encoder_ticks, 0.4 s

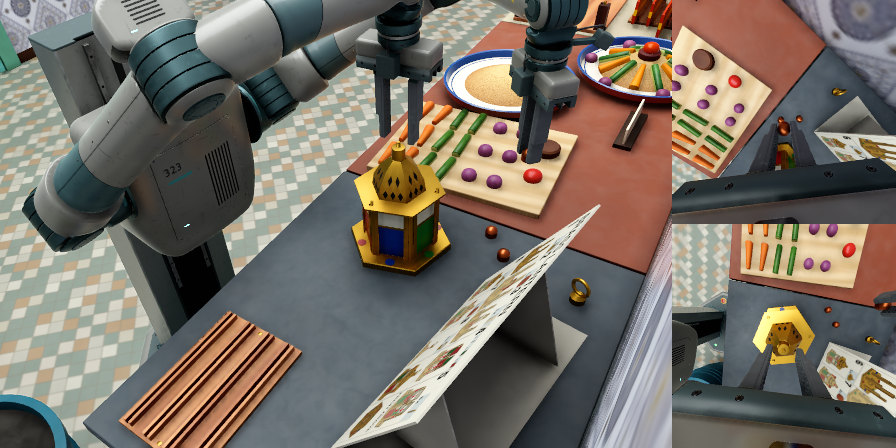R joints 136 -12 -97 71 -43 90 -18, 442 213 251, 0 0 -100, 99 16 0, 42. L joints 133 45 -118 85 -62 96 89, 616 358 197, 0 0 -100, 82 -58 0, 22. Torso joints 487. Base. Camera 939 -449 794, -53 52 -67, 75 66 -8
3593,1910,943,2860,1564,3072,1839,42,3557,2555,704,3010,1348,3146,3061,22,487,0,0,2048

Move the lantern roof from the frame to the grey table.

3572,1918,930,2913,1545,3027,1862,42,3558,2555,704,3010,1348,3146,3061,16,487,0,0,2048
